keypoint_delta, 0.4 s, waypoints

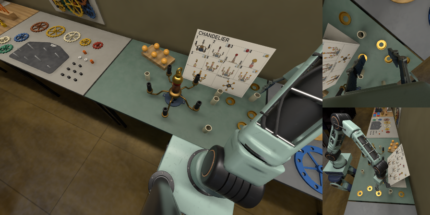R 552 512 306, -1 100 0, 46 1 -89, 82. Base. Camera 683, 0 90 44, 100 0 0

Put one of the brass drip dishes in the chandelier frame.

R505583467486501486515500515 B500500500
